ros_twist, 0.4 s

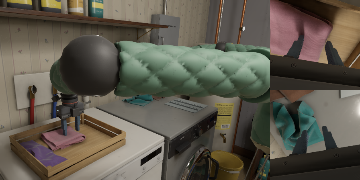R 851 -138 102, 0 0 -100, -100 -1 0, 35. L 783 517 36, -1 0 -100, 4 -100 0, 52. Base. Camera 35 944 449, 64 -72 -26, -74 -67 4

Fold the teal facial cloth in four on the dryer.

right_twist: {linear: {x: 0.000, y: 0.000, z: 0.000}, angular: {x: 0.00, y: 0.00, z: 0.00}}
right_gripper: {position: 0.035}
left_twist: {linear: {x: 0.000, y: 0.000, z: 0.056}, angular: {x: -0.01, y: -0.01, z: 0.00}}
left_gripper: {position: 0.052}
cmd_vel: {linear: {x: 0.000, y: 0.000}, angular: {z: 0.000}}
